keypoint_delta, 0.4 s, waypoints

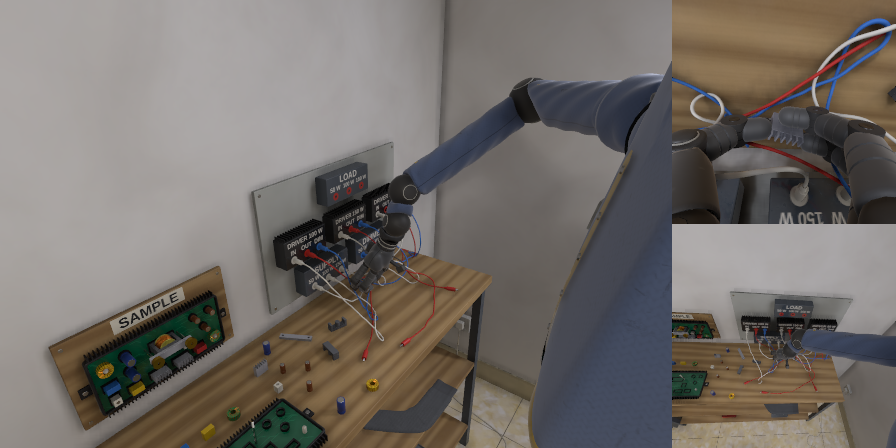R 57 702 1091, -34 92 22, -63 -5 -78, 17, tips 0 -24 159, 15 4 158, -15 28 160. Base. Camera 750, -2 40 92, 100 6 0

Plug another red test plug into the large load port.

R493528501496498497515502520t500505497i500500500m500494498 B500500500
